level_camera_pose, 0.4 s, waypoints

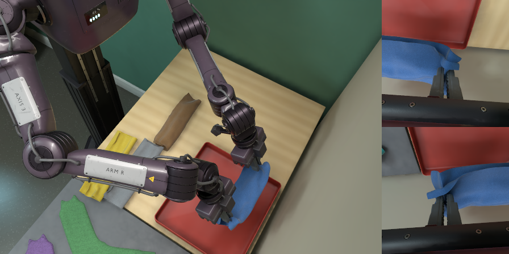R 119 921 233, 38 90 -23, 53 0 85, 5. L 213 922 383, 37 90 -23, 53 0 85, 5. Base. Camera 1957, 2 88 48, 100 -2 0
R530730308538590477553500585005 L553730346537590477553500585005 B500500500

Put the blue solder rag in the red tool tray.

R529738308537590477553500585006 L553738346536590477554500584005
